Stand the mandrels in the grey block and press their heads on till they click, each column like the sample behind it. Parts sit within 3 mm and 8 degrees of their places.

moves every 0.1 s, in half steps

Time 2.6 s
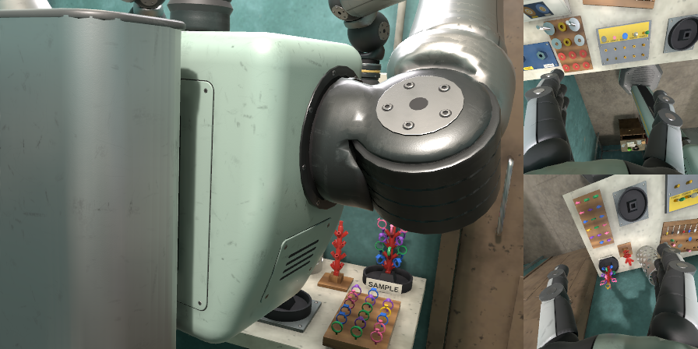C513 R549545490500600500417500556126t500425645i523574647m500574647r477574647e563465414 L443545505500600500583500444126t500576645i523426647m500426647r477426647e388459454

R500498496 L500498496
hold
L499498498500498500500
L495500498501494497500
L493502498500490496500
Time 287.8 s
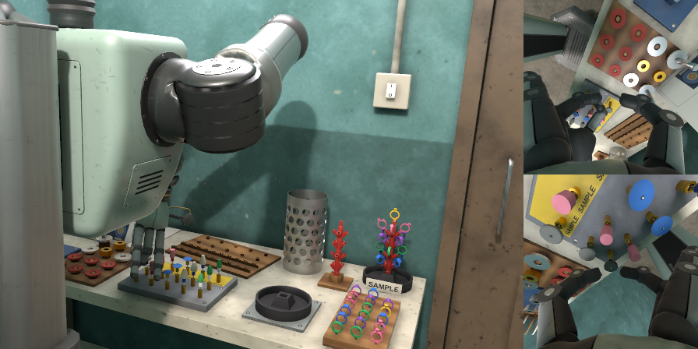C513 R438612504476596487540497408025t500478629i523599632m500520631r477597634e510492497 L416591522501600490494510599023t500521629i523401632m500480630r477398630e350487538

R517458506i500504496r500504497
R550452507r500504496
R580450502t500497500m500504500
R604452497t500494500i500503498m500507500e576454446
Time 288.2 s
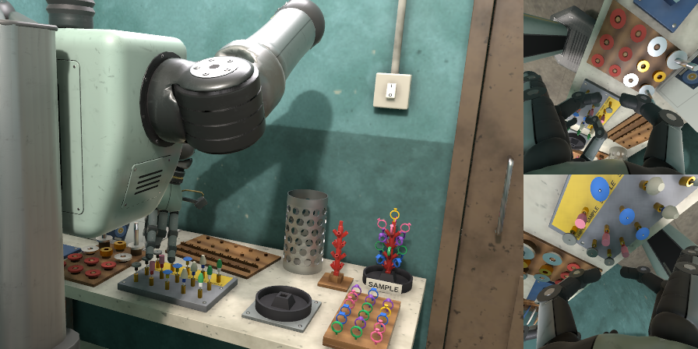C513 R447602506476596487540497408026t500477629i523600632m500521631r477601631e519484491 L416591522501600490494510599023t500521629i523401632m500480630r477398630e350487538

R616456495t500493500m500507500e578456436
R617462492i500503497e587476431
R618466489e598500426
R619468487e599518424
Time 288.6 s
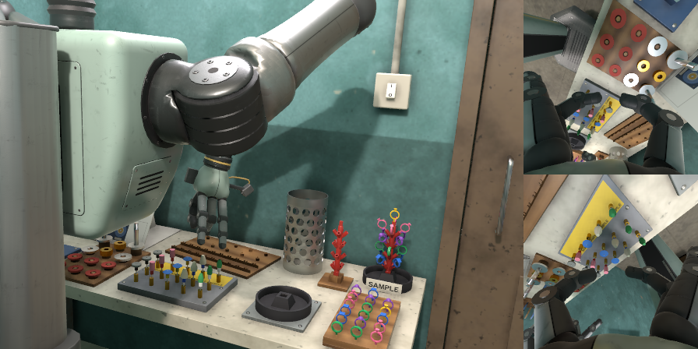C513 R473593505476596487540498408039t500471629i523602629m500528631r477602629e540479475 L416591522501600490494510599023t500521629i523401632m500480630r477398630e350487538

R618470485e592524420
R615474482499498498500e582534422
R601478483e560528432
R578484485e542524448
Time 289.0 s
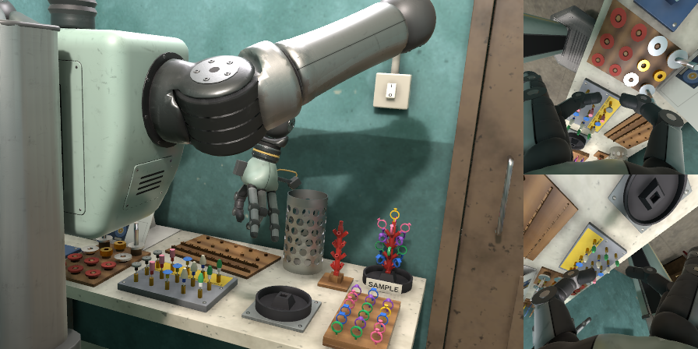C513 R498587501476596487540498409040t500470629i523603629m500528631r477602629e558485457 L416591522501600490494510599023t500521629i523401632m500480630r477398630e350487538

R548490490e527518469
R519496495e510512492
hold
hold
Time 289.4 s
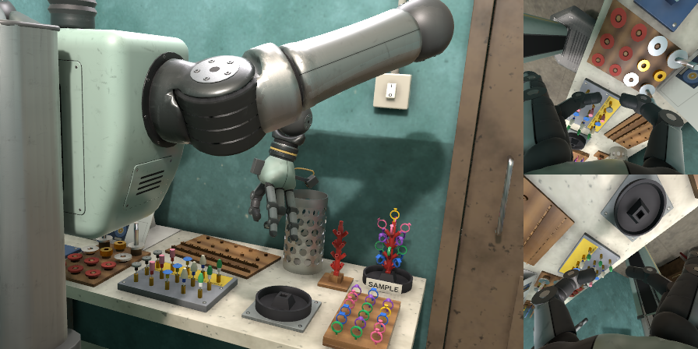C513 R504586500476596487540497409040t500470629i523603629m500528631r477602629e562487452 L416591522501600491494510599023t500521629i523401632m500480630r477398630e350487538

hold
R499498498
hold
hold
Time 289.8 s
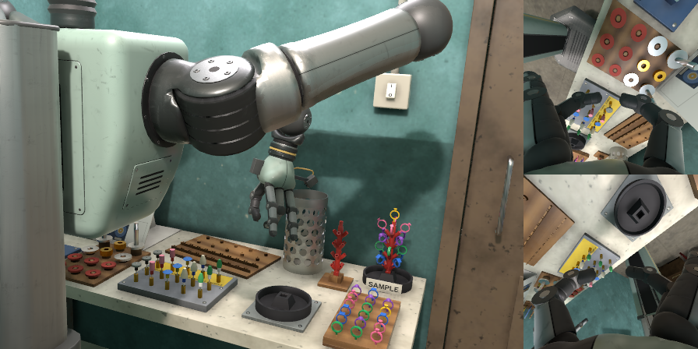C513 R504586500477596487540497409040t500470629i523603629m500528631r477602629e561487453 L416591522501600490494510599023t500521629i523401632m500480630r477398630e350487538

hold
hold
hold
hold
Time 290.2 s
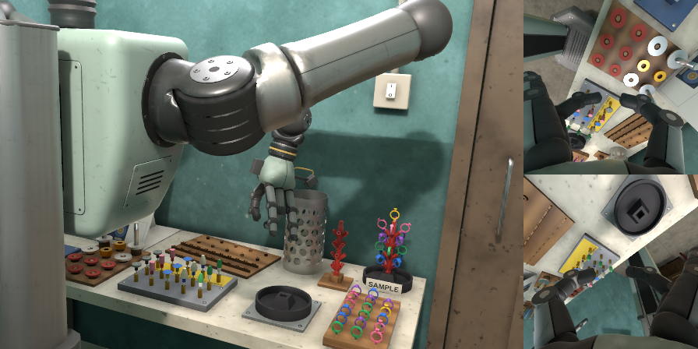C513 R504586500477596487540497409040t500470629i523603629m500528631r477602629e561487453 L416591522501600490494510599023t500521629i523401632m500480630r477398630e350487538

done
